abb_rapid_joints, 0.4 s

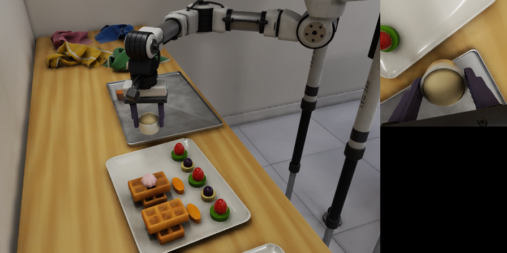R joints 34 90 -85 93 -90 95 -20, 769 120 74, 0 -1 -100, 98 -18 0, 59. Torso joints 635. Base. Camera 799 929 583, -15 -82 -55, -98 19 -2
MoveAbsJ [33.7,90.1,-85.5,93.4,-89.6,95.0,-19.7], vmax, fine, tool0;
g_MoveTo 59.1;
Set_torso [635.4];
Set_base [0.0,0.0,0.0];

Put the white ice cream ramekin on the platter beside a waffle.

MoveAbsJ [18.5,90.3,-86.9,77.1,-90.6,93.4,-20.9], vmax, fine, tool0;
g_MoveTo 56.8;
Set_base [-0.1,0.0,0.0];
